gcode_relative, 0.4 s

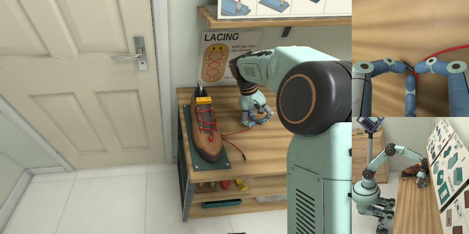R 498 -164 826, -26 -39 -88, 49 73 -48, 17, tips 0 -17 133, 14 8 133, -13 8 132. Base. Head -5 46. Camera 91 204 1305, 70 -6 -72, -8 -100 0

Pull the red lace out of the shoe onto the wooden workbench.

G91 G1 X0.4 Y-0.3 Z2.3 A0.0 B-0.2 C0.0 S19.4
M100 (middle) -1.0 -0.5 0.0
